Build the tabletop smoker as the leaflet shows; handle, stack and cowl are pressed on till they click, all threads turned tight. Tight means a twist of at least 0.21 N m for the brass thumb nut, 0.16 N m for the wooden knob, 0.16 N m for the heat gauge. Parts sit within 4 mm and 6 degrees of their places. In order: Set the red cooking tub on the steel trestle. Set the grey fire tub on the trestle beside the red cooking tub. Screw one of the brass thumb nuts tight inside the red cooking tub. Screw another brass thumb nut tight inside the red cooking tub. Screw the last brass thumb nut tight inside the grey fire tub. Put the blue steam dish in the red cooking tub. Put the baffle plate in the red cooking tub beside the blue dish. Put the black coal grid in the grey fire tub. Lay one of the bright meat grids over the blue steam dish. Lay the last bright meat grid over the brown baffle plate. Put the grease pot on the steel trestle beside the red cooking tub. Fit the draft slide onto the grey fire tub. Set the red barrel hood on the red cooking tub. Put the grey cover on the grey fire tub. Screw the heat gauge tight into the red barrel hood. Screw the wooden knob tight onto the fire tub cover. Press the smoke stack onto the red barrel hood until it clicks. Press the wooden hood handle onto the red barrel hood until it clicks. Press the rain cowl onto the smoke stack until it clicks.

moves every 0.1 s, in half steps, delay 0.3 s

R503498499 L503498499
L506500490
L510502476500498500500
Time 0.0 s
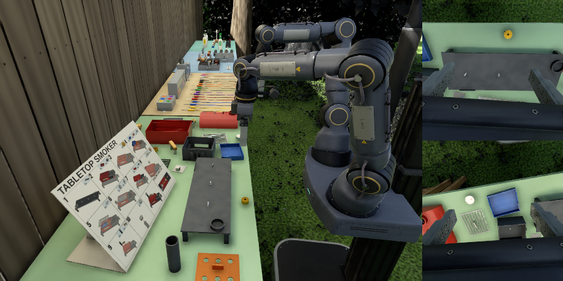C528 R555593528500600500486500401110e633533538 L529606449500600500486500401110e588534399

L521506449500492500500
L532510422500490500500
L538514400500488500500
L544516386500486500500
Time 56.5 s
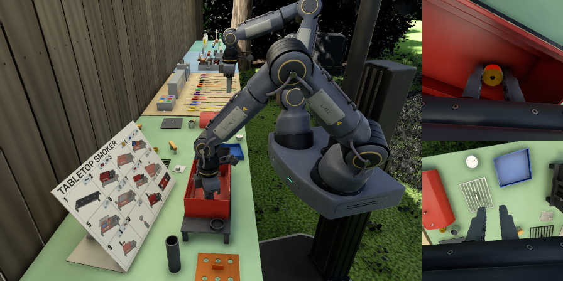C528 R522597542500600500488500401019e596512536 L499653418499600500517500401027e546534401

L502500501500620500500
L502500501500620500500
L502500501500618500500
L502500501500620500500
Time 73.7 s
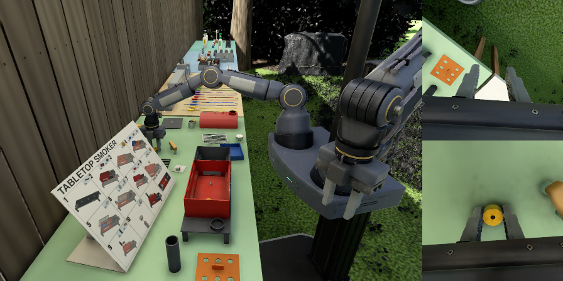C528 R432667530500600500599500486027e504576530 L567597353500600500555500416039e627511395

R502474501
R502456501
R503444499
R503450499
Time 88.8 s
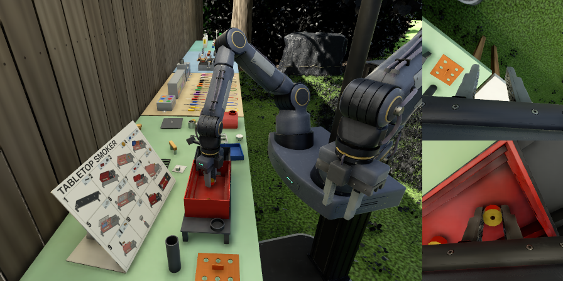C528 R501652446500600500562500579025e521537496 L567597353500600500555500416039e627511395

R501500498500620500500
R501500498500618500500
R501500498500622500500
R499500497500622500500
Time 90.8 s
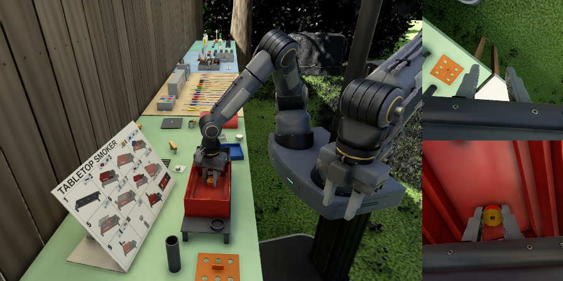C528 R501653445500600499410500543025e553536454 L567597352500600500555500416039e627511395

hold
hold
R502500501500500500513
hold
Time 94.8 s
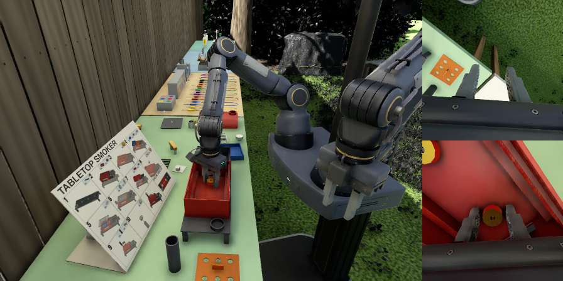C528 R501653445500600500416500555038e512548508 L567597353500600500555500416039e627511395

R502500501
hold
hold
R502500501
hold
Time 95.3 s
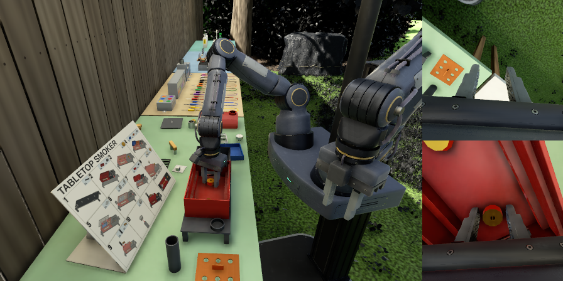C528 R501653445500600500414500550038e512548508 L567597353500600500555500416039e627511395

hold
hold
R502498501500500500482
hold
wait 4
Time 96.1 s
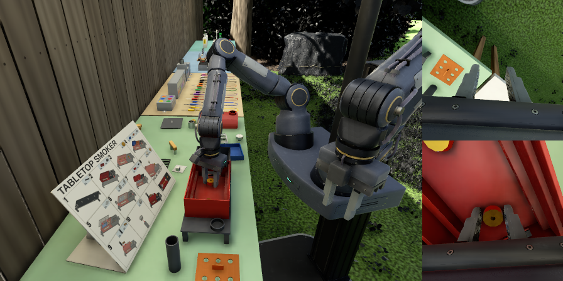C528 R501653445500600500414500550027e512548508 L567597353500600500555500416039e627511395

R502500501500526500492
R502500501500574500500
R502500501500610500500
R503500499500618500500
R504500500500618500500
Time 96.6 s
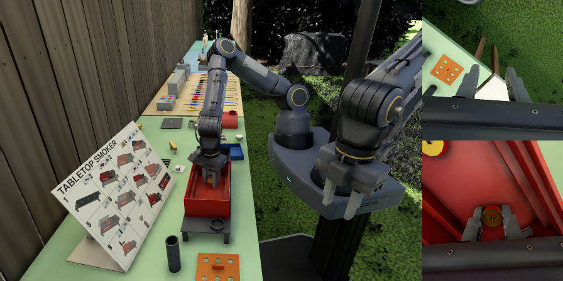C528 R501653445500600500429500571027e513546506 L567597353500600500555500416039e627511395

R504500500500620500500
R503500499500620500500
R504500498500620500500
R504500498500620500500
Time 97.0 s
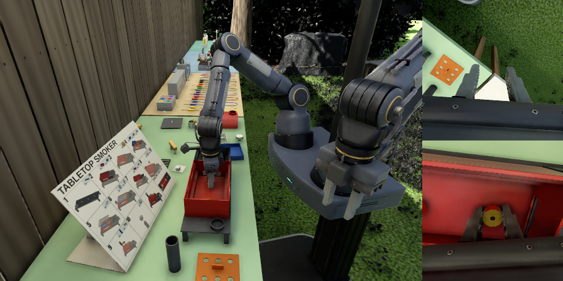C528 R500653446500600500499500600027e516542502 L567597353500600500555500416039e627511395

R504500498500620500500
R504500498500620500500
R502500497500620500500e530480457
R502500497500620500500
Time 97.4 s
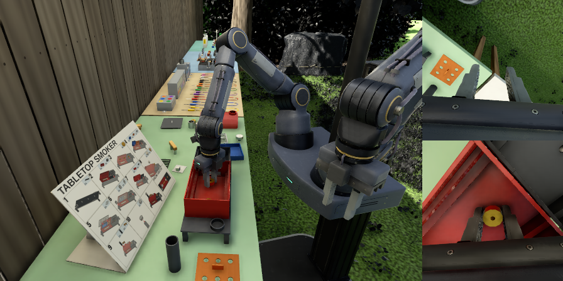C528 R501653446500600500577500563027e521538496 L567597353500600500555500416039e627511395

R502500497499620502500
R502500497499620502500
R500500496499622502500
R500500496499618502500
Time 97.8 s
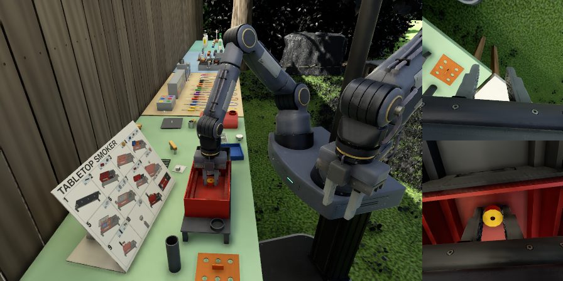C528 R501653446500600500598500479027e527533488 L567597353500600500555500416039e627511395

R499500497499620502500
R499500497499618502500
R499500497500620500500
R499500497500618500500
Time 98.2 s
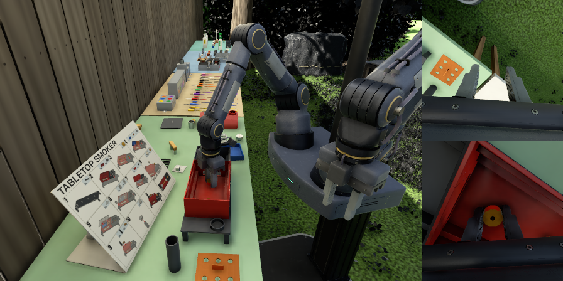C528 R501653446500600500534500406027e534531477 L567597353500600500555500416039e627511395

R498500499499620502500
R498500499499622502500
R500500500500620500500
R500500500500620500500
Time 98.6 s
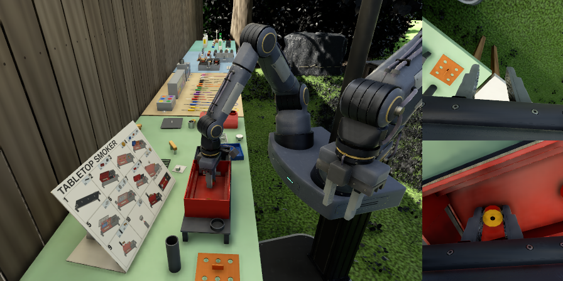C528 R501653445500600500448500415027e541531469 L567597353500600500555500416039e627511395

R500500500500622500500
R500500500500620500500
R502500501500620500500
R502500501500620500500
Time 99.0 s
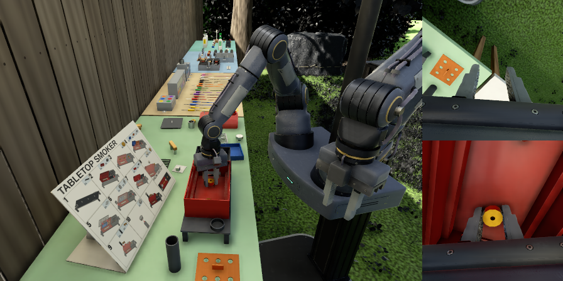C528 R501653445500600500403500477027e546533462 L567597352500600500555500416039e627511395

R502500501500618500500
R503500499500592500500
R503500499500546500500
hold
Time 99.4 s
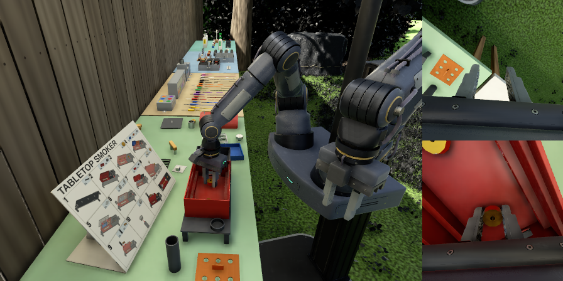C528 R501653445500600500422500562027e553537453 L567597352500600500555500416039e627511395

hold
R503500499500498500511
hold
hold
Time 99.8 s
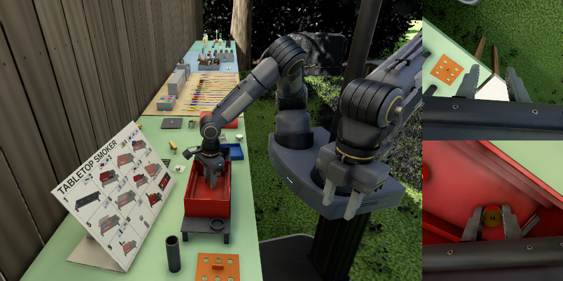C528 R500653445499600500445500584027e556539449 L567597353500600500555500416039e627511395

hold
hold
hold
R502498504500492500500
R502498504500450500500
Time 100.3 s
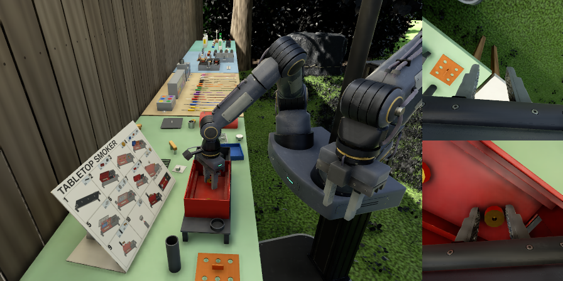C528 R501653445500600500445500583038e557539449 L567597352500600500555500416039e627511395

R501500503500404500500
R501500503500384500500
R501498503500382500500
R502498501500382500500
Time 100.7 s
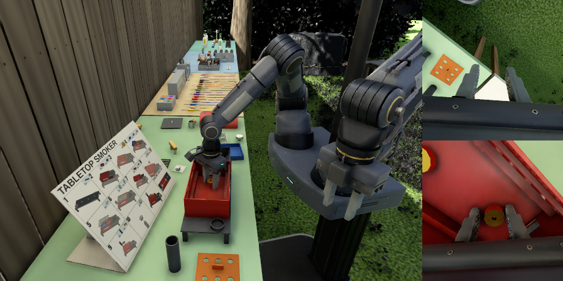C528 R501653445500600500425500566038e556538450 L567597352500600500555500416039e627511395

R502498501500380500500
R501498503500382500500
R501498503500380500500
R501500503500380500500
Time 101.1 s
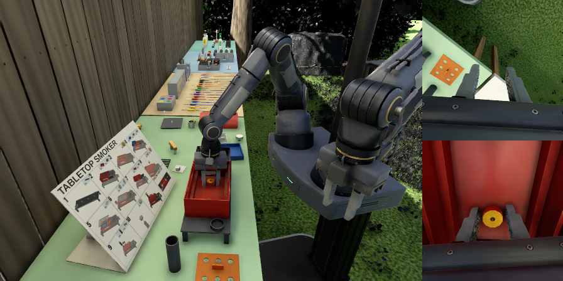C528 R501653445500600500401500483038e548534459 L567597352500600500555500416039e627511395

R502500501500384500500
R502498501500380500500
R501498503500382500500
R502500504500384500500
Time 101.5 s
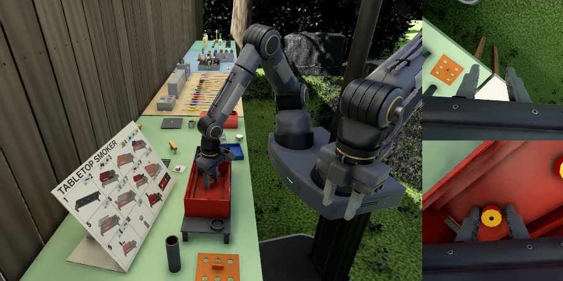C528 R501653445500600500452500412038e541531468 L567597352500600500555500416039e627511395

R502500504500382500500
R502498501500380500500
R502498501500380500500
R501498503500380500500
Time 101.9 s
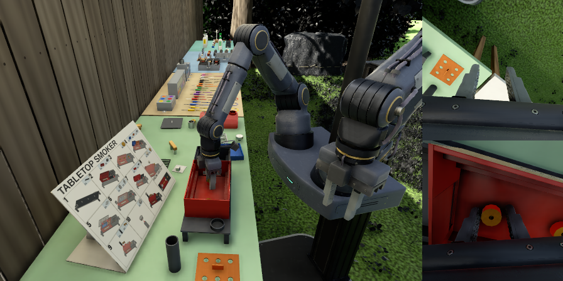C528 R501653445500600500538500408038e535531477 L567597352500600500555500416039e627511395

R501500503500380500500
R502500501500382500500
R502498501500382500500
R501498503500384500500
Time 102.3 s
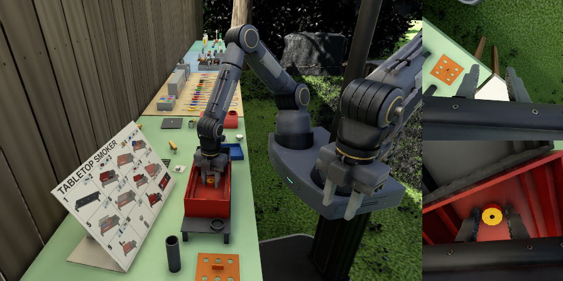C528 R501653445500600500599500484038e527534487 L567597353500600500555500416039e627511395

R501500503500384500500
R502500501500382500500
R503498502500382500500
R503498502500382500500
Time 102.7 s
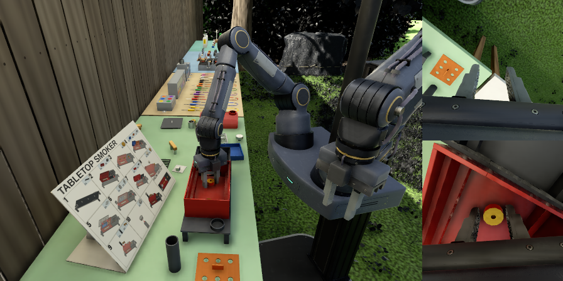C528 R501653445500600500581500559038e522536493 L567597353500600500555500416039e627511395

R502500501500380500500
R502500501500382500500
R501500503500382500500
R502500501498380499500
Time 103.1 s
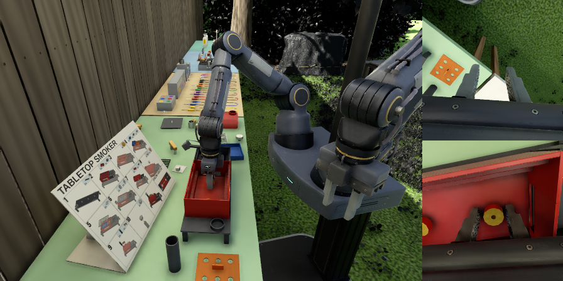C528 R501653445500600500505500600038e517541500 L567597353500600500555500416039e627511395

R502498501498386499500
R501498503499430502500
R503500502500476500500
hold
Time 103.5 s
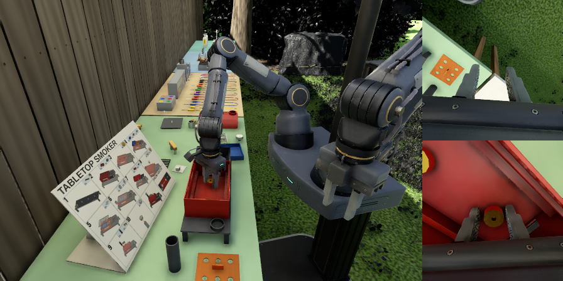C528 R501653445500600500426500567038e513547506 L567597353500600500555500416039e627511395

hold
R501498503499502502483
hold
R502498501500500500500
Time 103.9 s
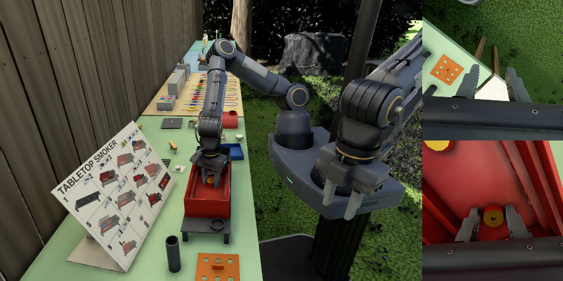C528 R501653445500600500413500550038e512549508 L567597353500600500555500416039e627511395

hold
hold
hold
R503500499500508500493
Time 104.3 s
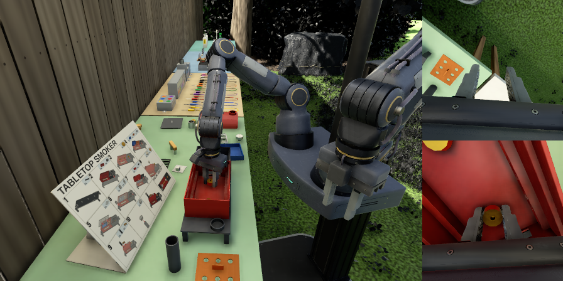C528 R501653445500600500414500550026e512548508 L567597353500600500555500416039e627511395

R503500499500550500500
R503500499500594500500
R503500499498614499500
R503500499498622499500
R503500499500620500500
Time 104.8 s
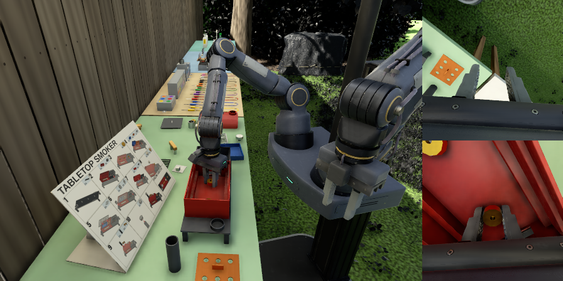C528 R501653445500600500428500570026e513546506 L567597353500600500555500416039e627511395

R503500499500622500500
R503500499500622500500
R503500499500622500500
R501500498500620500500
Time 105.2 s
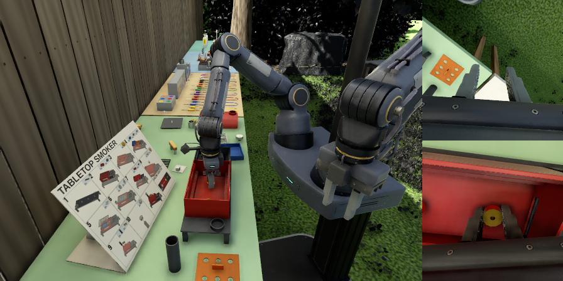C528 R501653446500600500509500600026e517541500 L567597353500600500555500416039e627511395

R501500498500620500500
R501500498500622500500
R501500498500620500500
R501500498500624500500
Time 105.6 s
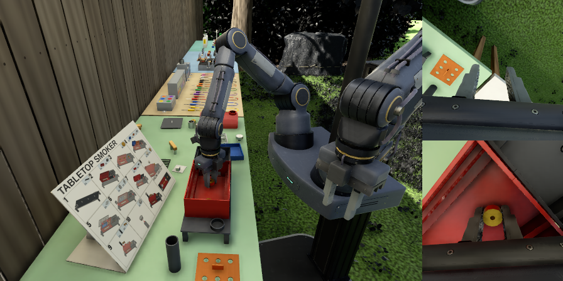C528 R501653446500600500577500564025e521537495 L567597353500600500555500416039e627511395

R501500498500620500500e533486457
R501500498500622500500
R501500498500622500500
R501500498500622500500
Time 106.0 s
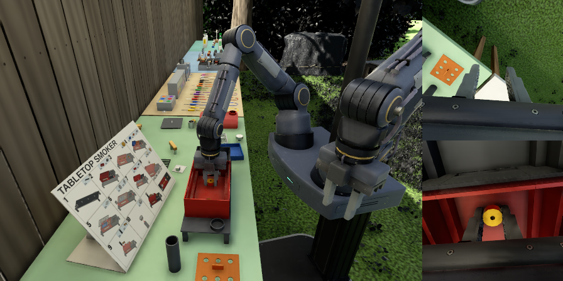C528 R501653446500600500598500479025e526534488 L567597353500600500555500416039e627511395

R501500498500620500500
R501500498500620500500
R501500498500622500500
R501500498500622500500
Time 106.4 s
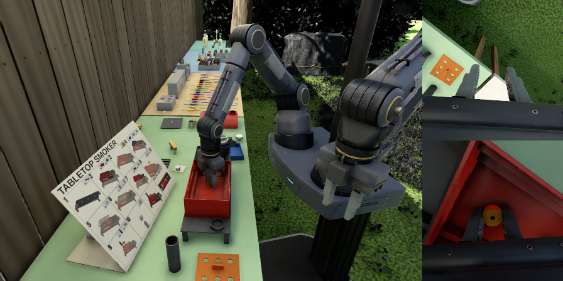C528 R501653446500600500544500410025e533532479 L567597353500600500555500416039e627511395

R501500498500622500500
R501500498500620500500
R501500498500620500500
R501500498500622500500
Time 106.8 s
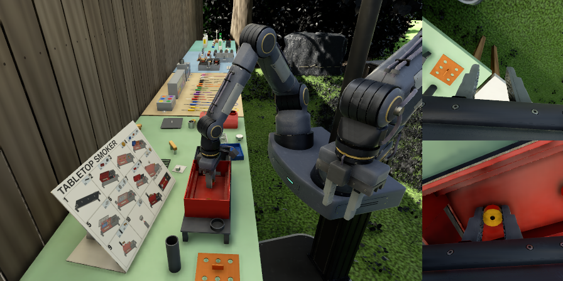C528 R501653446500600500457500410025e540531470 L567597353500600500555500416039e627511395

R501500498500622500500
R500500500500624500500
R501500503500622500500
R502500504500622500500
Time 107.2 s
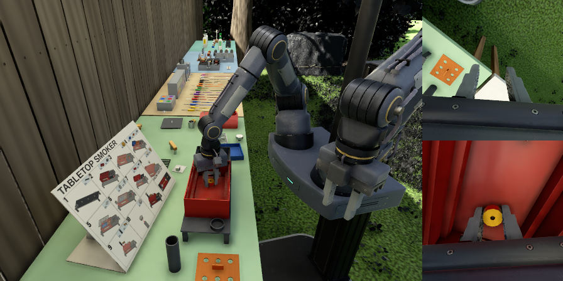C528 R501653445500600500401500487027e548534459 L567597353500600500555500416039e627511395

R503500502500612500500
R503500502500572500500
R504500500500526500500
hold
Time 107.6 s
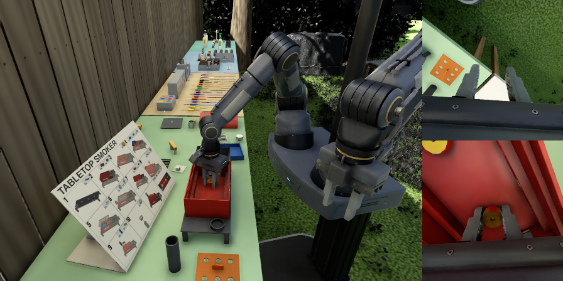C528 R500653445500600500421500561027e554537452 L567597352500600500555500416039e627511395

hold
R504500500498524499500
R504500500498542499500
R504500500500532500500
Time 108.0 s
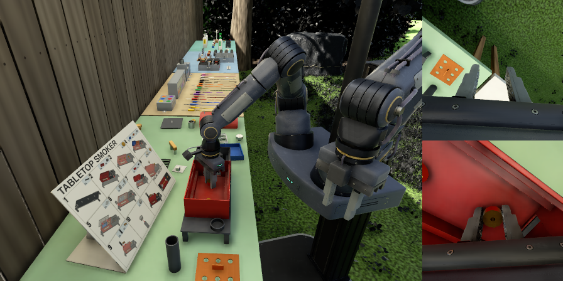C528 R500654445499600500444500583027e556540449 L567597353500600500555500416039e627511395

hold
hold
R504500500499498497512
hold
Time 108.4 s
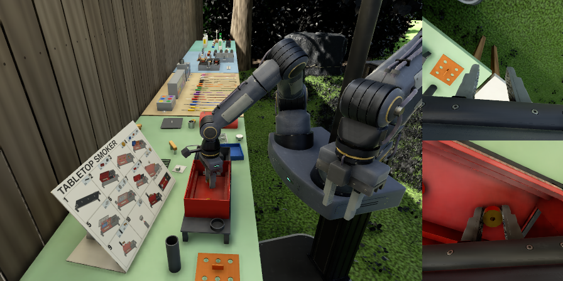C528 R500654445499600500463500593026e558541447 L567597353500600500555500416039e627511395

hold
R504500500500498500500
hold
hold
